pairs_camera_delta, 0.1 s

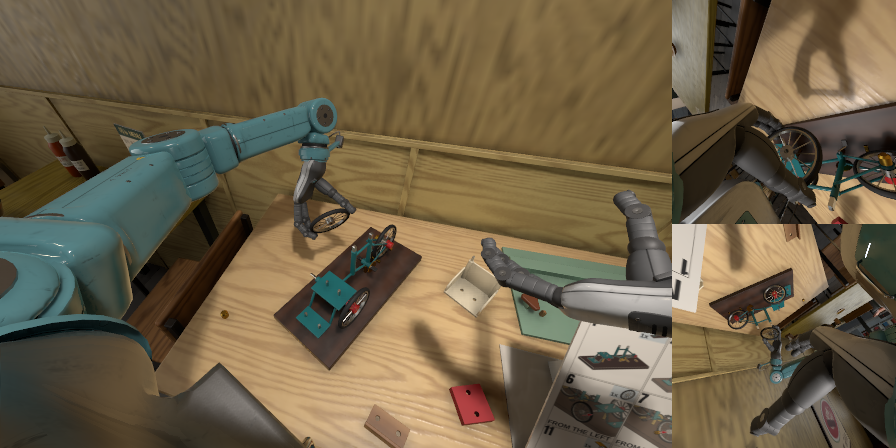R 233 5 298, -1 -69 73, -81 44 40, 96, tips 15 -16 121, 21 110 122, 4 110 123. L -15 -3 619, 55 84 3, 80 -51 -32, 90, tips 15 12 123, 21 -96 125, 4 -92 125. Base. Head 36 45. Camera 583, 0 -71 -71

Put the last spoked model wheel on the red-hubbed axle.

R: position x=+0 y=+0 z=+0 grip=-1 thumb thumb_x=+0 thumb_y=+0 thumb_z=+1 index index_x=+0 index_y=+0 index_z=+0 middle middle_x=+0 middle_y=+0 middle_z=+0 | L: position x=-14 y=+21 z=-2 rotation rx=-6.5 ry=-3.9 rz=-5.3 grip=-15 thumb thumb_x=+1 thumb_y=-20 thumb_z=+4 index index_x=-1 index_y=+20 index_z=+1 middle middle_x=+1 middle_y=+4 middle_z=+0
